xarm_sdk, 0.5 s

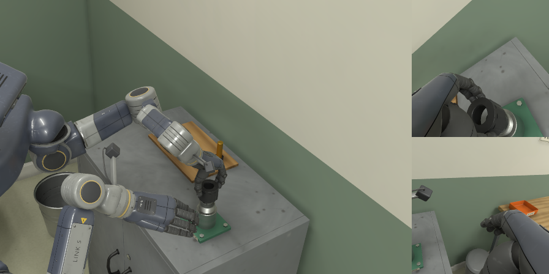R 474 -40 277, 17 50 -85, 98 -2 18, 96, tips 15 -12 123, 21 106 124, 4 106 125, -13 107 122, -28 104 102. L 534 229 147, 0 0 -100, -65 -76 0, 50, tips 15 -14 124, 23 -79 125, 6 -79 125, -11 -43 56, -22 -42 51. Base. Camera 630 -848 1079, -9 81 -58, 99 15 6
right.set_servo_cartesian([474.1, -39.8, 277.4, 168.0, -29.9, 94.8])
right.set_gripper_position(850)
right.move_thumb(14.9, -12.0, 123.1)
right.move_index(21.1, 105.6, 124.2)
right.move_middle(3.9, 106.3, 125.3)
right.move_ring(-12.6, 106.7, 121.6)
right.move_little(-28.2, 104.4, 102.2)
left.set_servo_cartesian([533.7, 228.5, 147.1, -179.9, 0.1, -40.8])
left.set_gripper_position(444)
left.move_thumb(15.4, -14.0, 124.5)
left.move_index(23.2, -78.9, 125.3)
left.move_middle(6.5, -79.4, 125.3)
left.move_ring(-10.5, -43.1, 56.2)
left.move_little(-22.0, -41.6, 51.0)
base.move(0.0, 0.0, 0.0)

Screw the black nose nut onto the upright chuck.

right.set_servo_cartesian([473.9, -39.7, 277.4, 167.9, -29.9, 94.8])
left.set_servo_cartesian([533.0, 228.8, 117.1, -179.9, 0.2, -40.8])
left.set_gripper_position(311)
left.move_thumb(15.9, -36.9, 120.5)
left.move_index(22.6, -67.0, 123.4)
left.move_middle(7.0, -69.2, 123.3)
left.move_ring(-10.8, -43.4, 56.1)
left.move_little(-21.6, -41.6, 51.0)
